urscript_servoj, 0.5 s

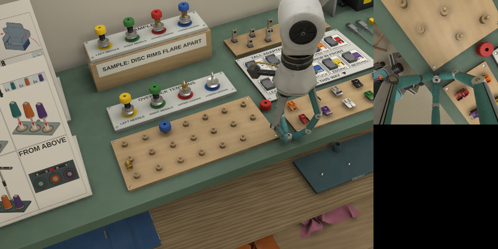R joints 47 139 -101 127 -84 37 -51, 57 -521 4, 0 0 -100, -84 -54 0, 14, tips 0 -12 200, 12 8 199, -12 7 199. Torso joints 350. Base. Camera 368 112 732, -10 -71 -70, -97 22 -9
servoj([0.8151, 2.4216, -1.7601, 2.2178, -1.4656, 0.6416, -0.8899])
rq_move(234)
set_thumb([0.000, -0.012, 0.200])
set_index([0.012, 0.008, 0.199])
set_middle([-0.012, 0.007, 0.199])
set_torso([0.350])
set_base([0.000, 0.000, 0.0000])

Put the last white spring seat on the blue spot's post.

servoj([0.8219, 2.4348, -1.7217, 2.1861, -1.3975, 0.6875, -0.9515])
rq_move(255)
set_thumb([0.000, -0.010, 0.199])
set_index([0.010, 0.005, 0.199])
set_middle([-0.009, 0.005, 0.199])
set_base([0.000, 0.000, 0.0002])
